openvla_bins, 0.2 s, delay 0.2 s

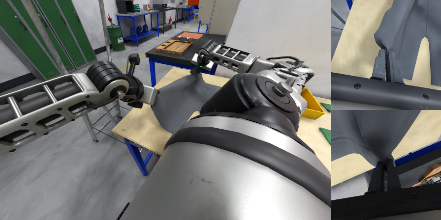R 207 -248 697, 8 8 99, -88 -45 11, 7. L -51 -48 420, 29 4 96, 91 30 -29, 4. Base. Head -57 46. Camera 423, 0 -70 -72

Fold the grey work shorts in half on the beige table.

130 129 127 129 129 129 17 130 128 129 128 128 129 3 128 128 128 128 128
